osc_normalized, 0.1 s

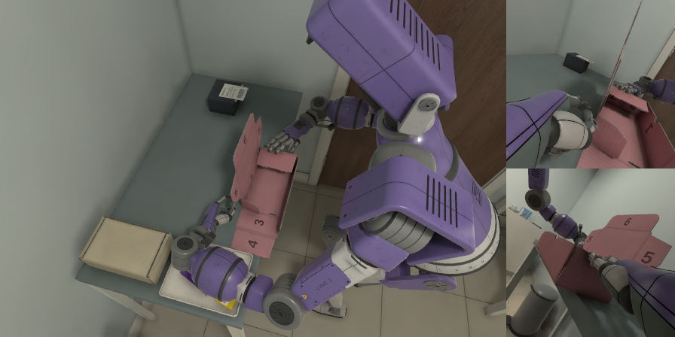R 353 -201 725, 24 56 -79, 39 69 61, 31, tips 56 104 74, 27 145 95, 5 155 100, -18 142 100. L 422 110 778, -67 -50 -55, -58 81 -3, 0, tips 33 -78 94, 29 -110 121, 5 -40 64, -10 -38 59. Base. Camera 236 501 1670, 18 -53 -83, -95 -32 -1

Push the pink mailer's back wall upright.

[0.000, 0.000, 0.000, 0.000, 0.000, 0.000, 0.67, -0.001, 0.001, -0.008, -0.003, -0.006, 0.003, 0.000, 0.000, 0.000, 0.000, 0.003, -0.007, 0.007, 0.016, -0.001, 0.007, 0.015, 0.007, 1.00, 0.000, 0.000, 0.000, 0.000, 0.000, 0.000, 0.000, 0.000, 0.000, 0.000, 0.000, 0.000, 0.000, 0.000, 0.000]
